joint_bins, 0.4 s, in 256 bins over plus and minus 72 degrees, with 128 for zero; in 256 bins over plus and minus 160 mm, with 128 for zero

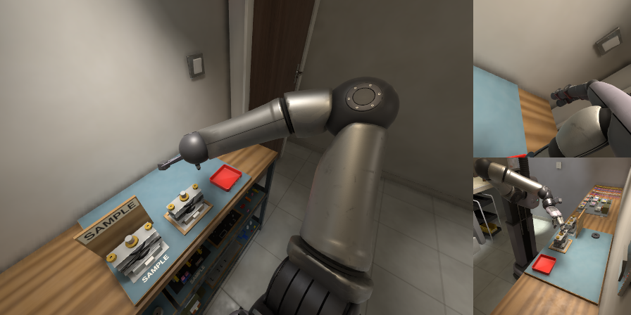R joints 163 44 18 124 63 60 -79, 513 -256 214, 26 -17 -95, 83 -46 31, 81, tips 13 -11 103, 20 89 104, 5 90 105, -8 34 56. Torso joints 764. Base. Camera 111 -59 583, 54 -51 -67, -69 -73 0

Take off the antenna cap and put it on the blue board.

127 131 142 128 159 126 97 255 128 128 128 128 128 128 128 128 128 128 128 128 128 128 128 128
